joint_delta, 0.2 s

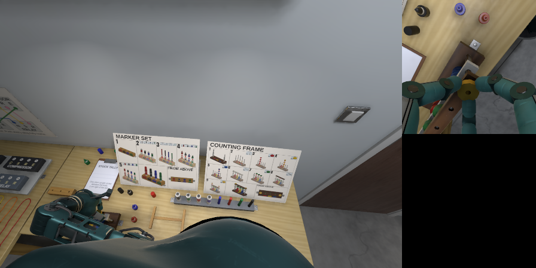R joints -97 29 71 -38 -88 -108, 90 486 953, 0 0 -100, -93 -38 0, 21, tips 0 -19 151, 15 9 151, -16 9 151. Torso joints 818. Base. Head 25 52. Camera 98 32 1706, 56 26 -79, 42 -91 0

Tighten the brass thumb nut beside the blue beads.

R498582353487360769485t500517491i481490488m520488487 B500500500 E499500
